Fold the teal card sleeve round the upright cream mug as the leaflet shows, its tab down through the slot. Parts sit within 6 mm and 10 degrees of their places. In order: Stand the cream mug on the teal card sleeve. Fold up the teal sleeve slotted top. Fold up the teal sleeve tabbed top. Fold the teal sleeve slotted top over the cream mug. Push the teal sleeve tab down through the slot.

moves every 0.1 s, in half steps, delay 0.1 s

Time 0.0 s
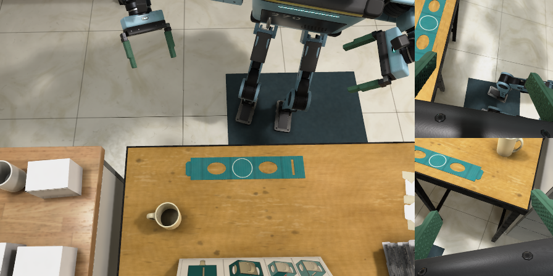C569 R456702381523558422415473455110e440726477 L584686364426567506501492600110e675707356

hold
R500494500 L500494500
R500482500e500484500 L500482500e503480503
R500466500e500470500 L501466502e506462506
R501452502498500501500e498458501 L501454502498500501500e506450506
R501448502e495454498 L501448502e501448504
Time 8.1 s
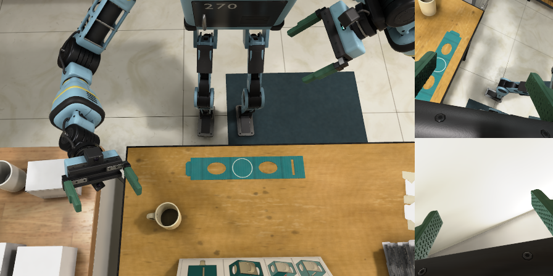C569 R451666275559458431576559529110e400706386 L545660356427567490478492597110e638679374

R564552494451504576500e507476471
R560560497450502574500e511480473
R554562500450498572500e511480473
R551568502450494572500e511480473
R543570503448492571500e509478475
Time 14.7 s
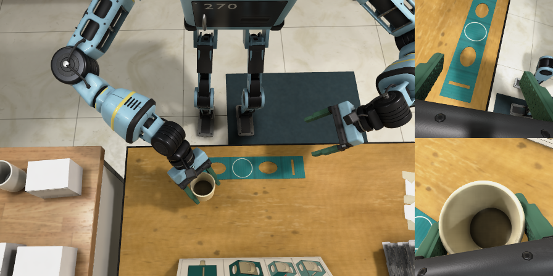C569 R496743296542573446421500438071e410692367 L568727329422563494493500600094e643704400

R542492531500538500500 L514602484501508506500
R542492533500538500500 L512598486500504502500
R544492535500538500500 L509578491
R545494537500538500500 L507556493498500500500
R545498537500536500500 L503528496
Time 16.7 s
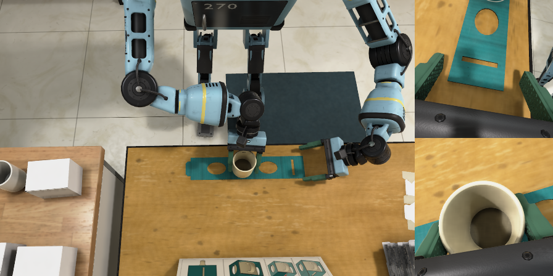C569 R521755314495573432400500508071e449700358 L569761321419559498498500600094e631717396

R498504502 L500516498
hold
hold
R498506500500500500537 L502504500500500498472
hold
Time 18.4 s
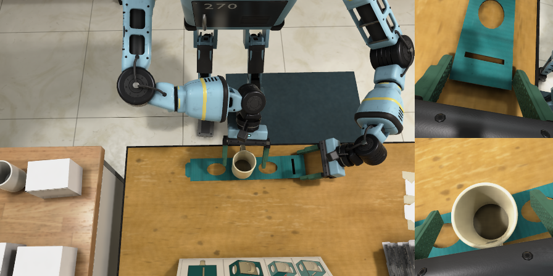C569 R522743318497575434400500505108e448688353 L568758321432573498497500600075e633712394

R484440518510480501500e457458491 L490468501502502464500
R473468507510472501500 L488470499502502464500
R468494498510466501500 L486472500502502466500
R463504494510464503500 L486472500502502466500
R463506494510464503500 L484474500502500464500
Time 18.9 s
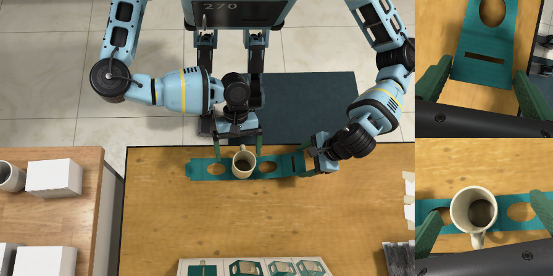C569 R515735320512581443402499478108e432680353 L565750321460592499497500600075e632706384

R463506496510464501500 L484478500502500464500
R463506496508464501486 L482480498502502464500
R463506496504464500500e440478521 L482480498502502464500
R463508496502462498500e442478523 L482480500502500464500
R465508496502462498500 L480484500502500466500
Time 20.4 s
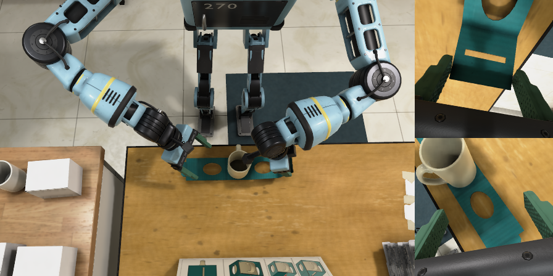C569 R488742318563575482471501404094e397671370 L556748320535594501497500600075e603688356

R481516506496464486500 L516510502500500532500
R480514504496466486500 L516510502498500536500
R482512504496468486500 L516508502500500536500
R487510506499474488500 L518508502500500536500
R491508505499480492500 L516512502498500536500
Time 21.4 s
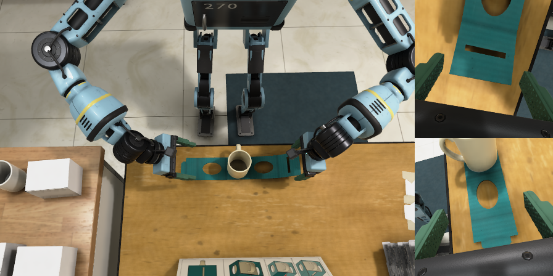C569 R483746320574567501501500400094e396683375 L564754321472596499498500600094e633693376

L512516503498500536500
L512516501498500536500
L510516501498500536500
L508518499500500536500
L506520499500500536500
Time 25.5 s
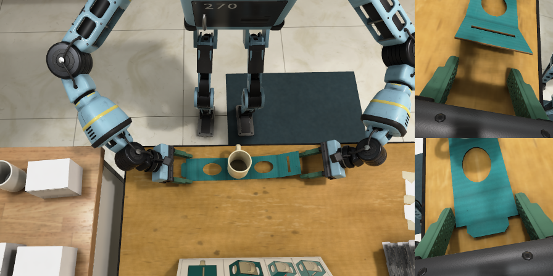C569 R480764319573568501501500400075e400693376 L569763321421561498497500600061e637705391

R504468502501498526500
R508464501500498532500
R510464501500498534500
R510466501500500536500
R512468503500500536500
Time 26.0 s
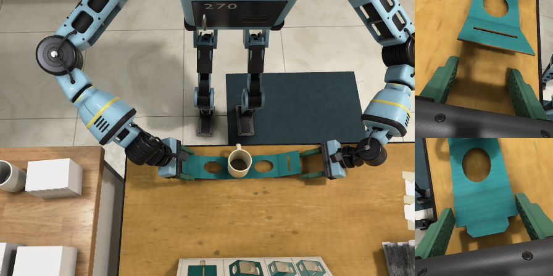C569 R482754319548588500501499400075e402676367 L569763321421561498497500600061e637705391

R516468502500500536500
R518468502502498536500
R518470500502498534500
R520472502500500534500
R522474501500500536500e568454466
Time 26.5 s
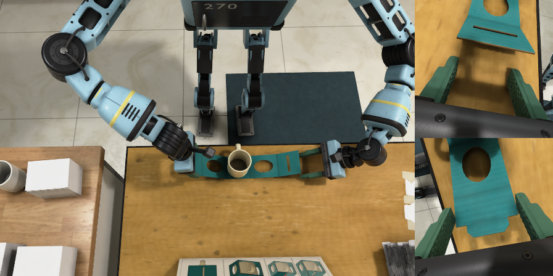C569 R486747319520598500501500400075e415664357 L569763321421561498497500600061e637705391

R526474501500500536500
R528476501500500536500 L500500500
R528478501500500534500
R528482501500498532500
R524486501499498526500
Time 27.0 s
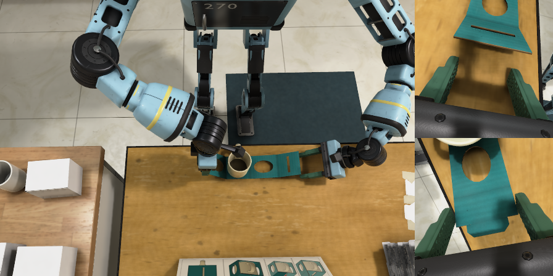C569 R494741319487599500501500400075e437655350 L569763321421561498497500600061e637705391

R516490502500500518500 L498498500500500498500
R502500500502500502500 L486488502500498496500
R490510499503500488519 L470472502501498492500
R478518501501500476500 L456450499501498490500
R474522501500500468500 L449430498501498488500
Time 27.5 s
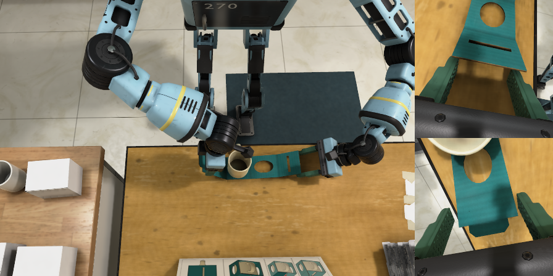C569 R493742320488599500501500400093e436656350 L563757321424565497496500600061e638702389

R472520499500500464500 L441422497501498488500
R474522499501500462500 L431424496501500490500
R476526499501500462500 L421434495501502492500e476476452
R478528499502500464500 L415444496501500492500
R478528501502500464500 L411458494501500494500
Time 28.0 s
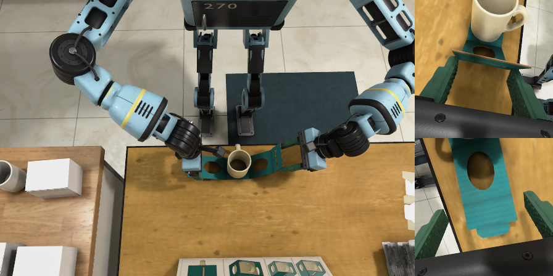C569 R486749319525597501502500400094e415665358 L541737320432573497495500600061e634695379

R480530500502500464500 L409472495501500494500
R482530500502500464500 L415488496499500494500
R482532498502500464500 L425500497500500496500
R480532498499500462500 L445518498500500496500
R480532498500502464500 L464528498500500496500
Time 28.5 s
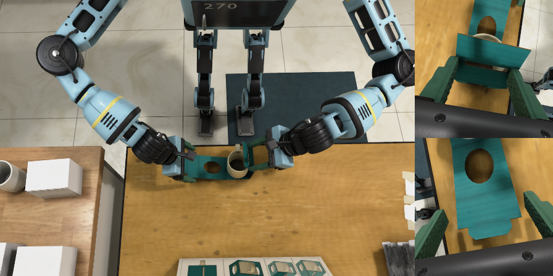C569 R481756319554584502502501400094e402679368 L523736319435576497496500600061e620696368

R482532498500502466500 L480532500
R484528500500500468500 L492526499
R486522500501500474500 L498516500
R490514499500500482500e498526514
R496508498499500490500e500510504
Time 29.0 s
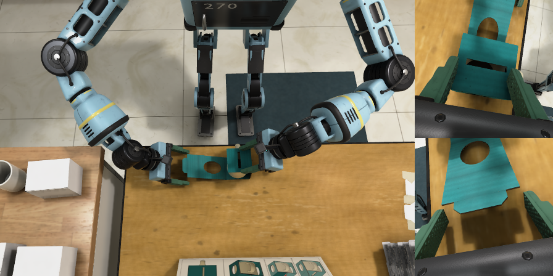C569 R477763319574568501502500400094e399691376 L520741319435576497496500600061e617699367

hold
hold
R500500500500500500467
hold
R500500500
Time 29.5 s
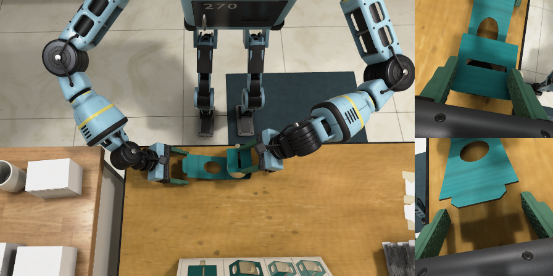C569 R477763319575566501502500400066e399691376 L520741319435576497496500600061e617699367

hold
hold
hold
R504480500
R512456499500498498500
R526432499500496496500
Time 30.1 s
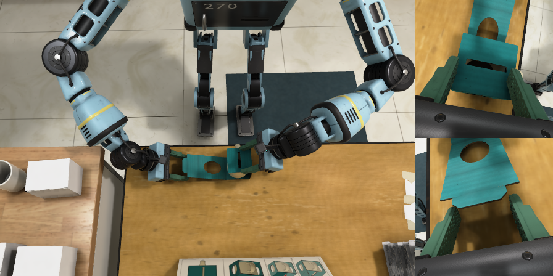C569 R477760319575566501502500400061e398689376 L520741319435576497496500600061e617699367

R542418501502496496500
R561414501502498496500
R573422503501500494500
R583436504
R583450504e532474464
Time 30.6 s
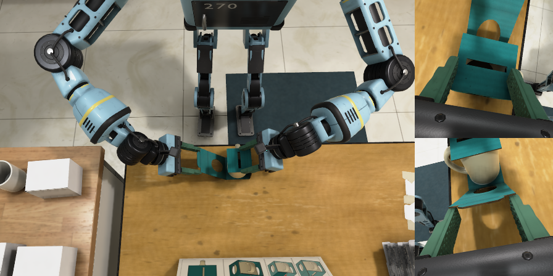C569 R492740319578563503503500400061e400682371 L520741319435576497496500600061e617699367

R569466504
R549480502
R524492501
hold
hold
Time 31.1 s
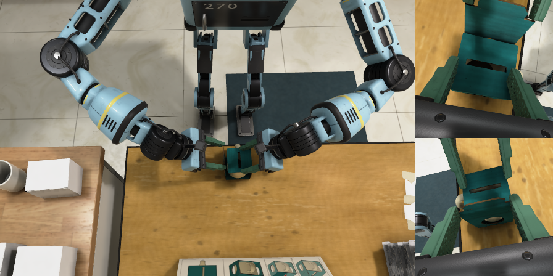C569 R505733320578563503503500400061e405679366 L520741319435576497496500600061e617699367

R500500498500500500474
hold
hold
hold
R498502502
R490504501501500506500
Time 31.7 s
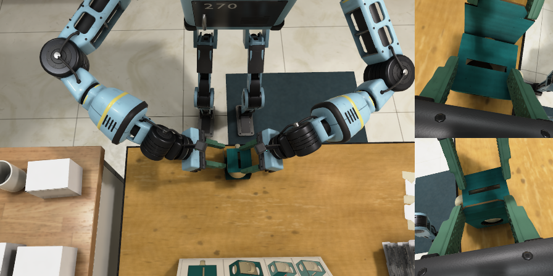C569 R505733320578563503503500400049e405679366 L520741319435576497496500600061e617699367

R480506500500500514500
R468510500499498524500
R460514499500498530500
R456518499500498534500
R454522499498500536500
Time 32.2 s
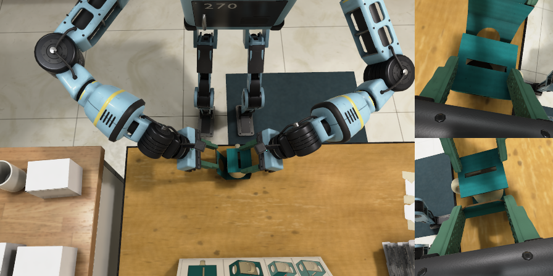C569 R498735319565576502503500400049e404670364 L520741319435576497496500600061e617699367

R456526499498500536500
R458528499500498536500
R460532499500498536500e526468481
R464534498499498538500
R466538498501498538500
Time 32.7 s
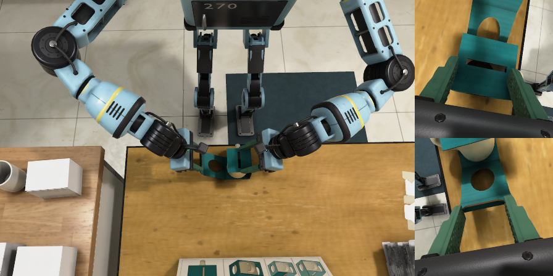C569 R486743319537593501503500400049e409662360 L520741319435576497496500600061e617699367

R470542500500498536500
R476542499500498534500
R482540500500498532500
R488532499501498524500
R494520499500500514500
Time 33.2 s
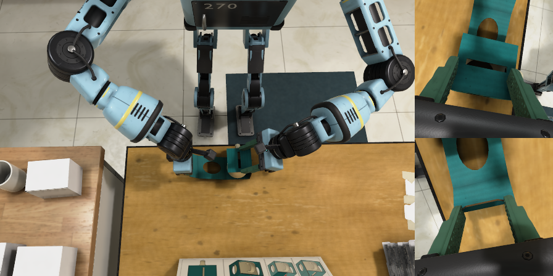C569 R479753319505600500503500400049e420661355 L520741319435576497495500600061e617699367

R500506500500500502500
R502496502503500490500
R506488501503500475500
R508482501502500468500
R510478501502500466500
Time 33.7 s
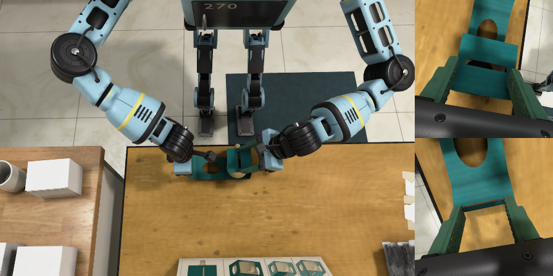C569 R479752319516599500503500400049e414663358 L520741319435576497496500600061e617699367

R510476501504500465500
R512478501504500463500
R514478502502500464500
R514480502502500464500
R514480500502500466500
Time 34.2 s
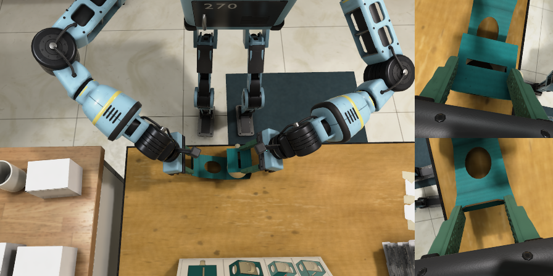C569 R482746319545589501503500400049e403669366 L520741319435576497496500600061e617699367

R510486501503500473500
R508490501502500480513e489512511
R504494500e495504505
hold
hold
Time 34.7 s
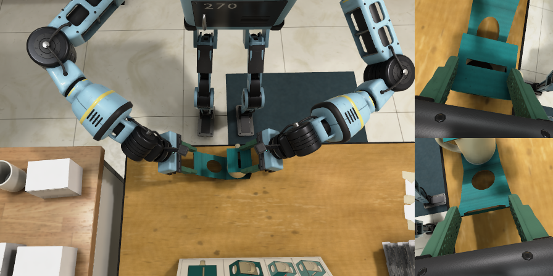C569 R484743319560580502503500400062e400672369 L520741319435576497496500600061e617699367

R498500498
R488502499500500496500
R476508499501500490500
R468522498502500484500
R470536498502500480462
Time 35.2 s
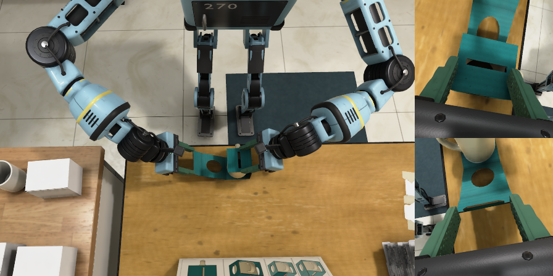C569 R480744319564577502504500400062e397676372 L520741319435576497496500600061e617699367

R488538499500500482500
R506530501499500490500
R512516501500500496500
hold
hold
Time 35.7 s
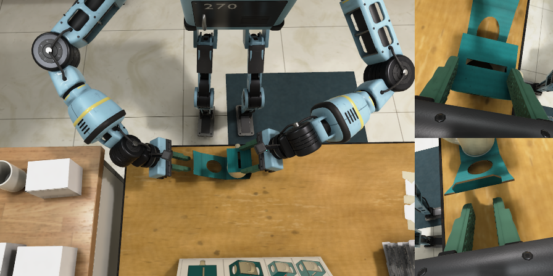C569 R479752319572569503504500400024e397683374 L520741319435576497496500600061e617699367

hold
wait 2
R510488501
R524472501
R540454501500500504500
R553442502501500508500
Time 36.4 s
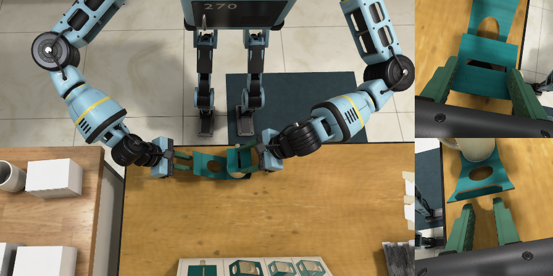C569 R482748319572570502503500400024e398680372 L520741319435576497496500600061e617699367

R563442503499500512500e528444462
R565452504500500518500e541440455
R563464503499500522500
R559476503499500522500
R555486502500500520500
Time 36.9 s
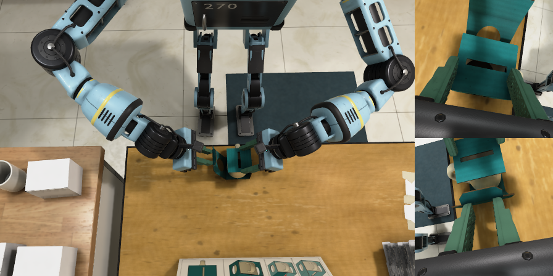C569 R499735320560580502503500400024e409665361 L520741319435576497496500600061e617699367

R549496502500500516500
R542506501499500506500
R534514500500500496500
R522520499501500490500
R512518499501500488500
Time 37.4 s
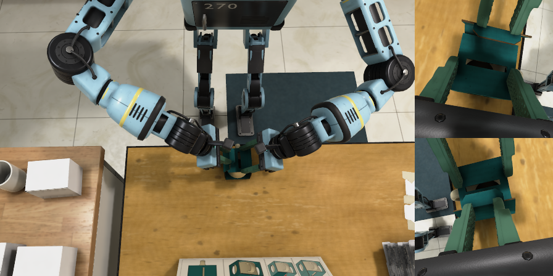C569 R511736320556583502503500400024e417665356 L520741319435576497496500600061e617699367

R506516499501500490500
R504510500501500490500
R502506500
hold
hold
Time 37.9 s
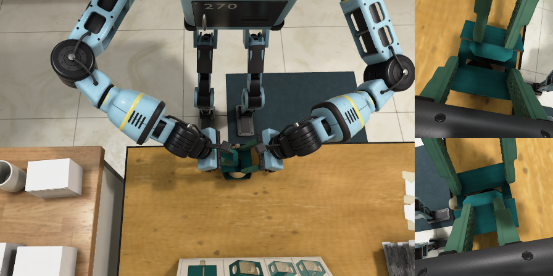C569 R512738320562579502503500400024e416670357 L520741319435576497496500600061e617699367

R506506499
R510510501
R512512501
R512508501
R512506501
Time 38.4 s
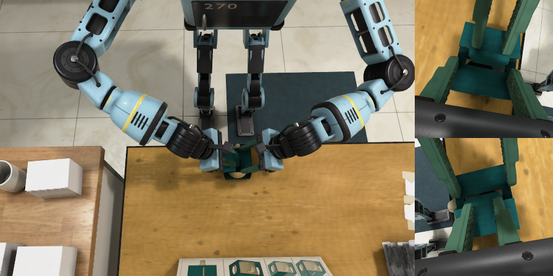C569 R514740320562579502503500400024e418671356 L520741319435576497496500600061e617699367

R512506501
R510506501
R510504501
R508506499
R504506500
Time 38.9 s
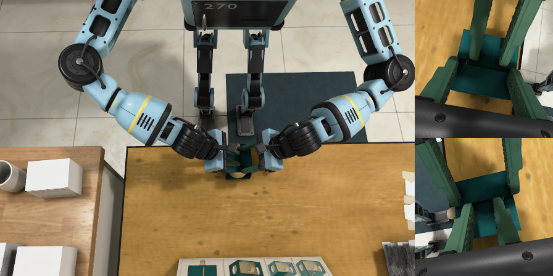C569 R517741320562579502503500400023e420671355 L520741319435576497496500600061e617699367

hold
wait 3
R502500500
R502492500
R500484500
R500482500
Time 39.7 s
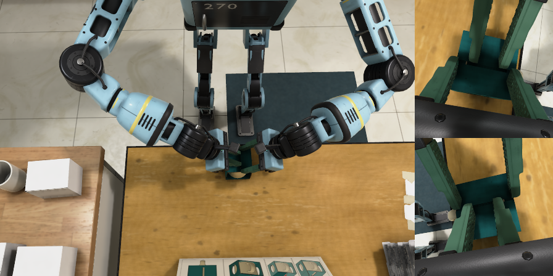C569 R517739320562579502503500400024e420671355 L520741319435576497496500600061e617699367

R500490500
hold
hold
R488484497e490486503 L510486501
R475466497500500498540e471480511 L524470501500500500529
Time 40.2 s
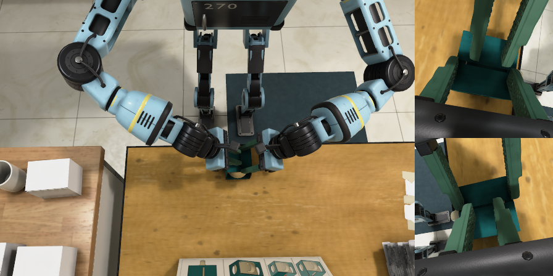C569 R516737320562579502503500400024e419669356 L521740319436576497496500600061e618698367

R453454497501500490540e449490524 L546454501499500508500
R433454498502498482540e426506541 L569454504500500514500
R421454495501498478540 L579454505500500518500
R423460495501498478535 L577458505500500518500
R439470497502498482500 L563470503500498514500
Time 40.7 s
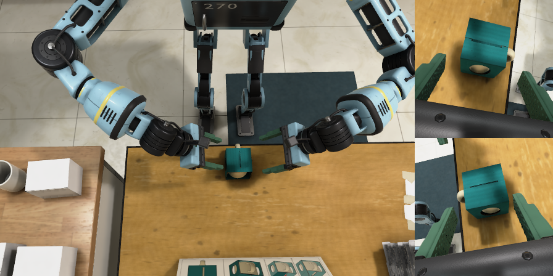C569 R499725319573569503504500400084e402670366 L538728320427568497495500600090e633694377

R457478497501498488500 L542478501499500510500
R480490498 L520490502501500506500
R494498499 L508498499
hold
hold
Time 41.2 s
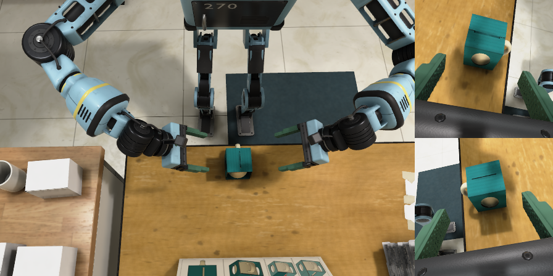C569 R493722319576565504505500400090e398671370 L544725320424564496495500600090e637694381

L498500500
R500500500500500498500
hold
hold
hold
hold
